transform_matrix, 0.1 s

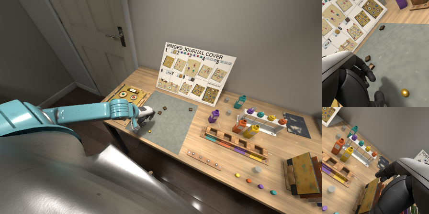R 400 -304 230, 0 0 -100, 100 0 0, 96, tips 15 -12 123, 21 106 124, 4 106 125. L 361 294 49, 1 0 -100, -99 13 -1, 13, tips 17 -27 107, 17 -66 108, 6 -43 74. Base. Head 34 51. Camera 117 43 599, 52 35 -78, 56 -83 0
right matrix: 0.000 1.000 -0.003 0.400 1.000 0.000 -0.001 -0.304 -0.001 -0.003 -1.000 0.230; gripper: 0.096; thumb: 0.015 -0.012 0.123; index: 0.021 0.106 0.124; middle: 0.004 0.106 0.125
left matrix: -0.131 -0.991 0.005 0.361 -0.991 0.131 -0.001 0.294 0.001 -0.006 -1.000 0.049; gripper: 0.013; thumb: 0.017 -0.027 0.107; index: 0.017 -0.066 0.108; middle: 0.006 -0.043 0.074
base: 0.000 0.000 0.000
head: 0.594 0.889

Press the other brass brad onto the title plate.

right matrix: -0.001 1.000 -0.001 0.400 1.000 0.001 -0.001 -0.304 -0.001 -0.001 -1.000 0.229
left matrix: -0.133 -0.991 0.002 0.345 -0.991 0.133 -0.003 0.271 0.002 -0.003 -1.000 0.031; gripper: 0.012; index: 0.018 -0.066 0.108; middle: 0.006 -0.043 0.073
